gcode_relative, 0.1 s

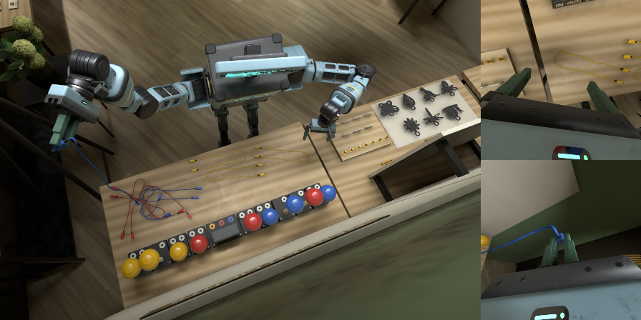R 487 -595 1616, 89 -44 -13, 2 -25 97, 13. L 385 300 1004, 19 -6 -98, -29 -96 0, 110. Base. Camera 835 -269 2208, -33 13 -94, 24 97 5

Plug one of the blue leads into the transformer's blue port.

T1 G91 G1 X-0.2 Y9.3 Z-5.9 A2.7 B0.5 C5.5 S0.0
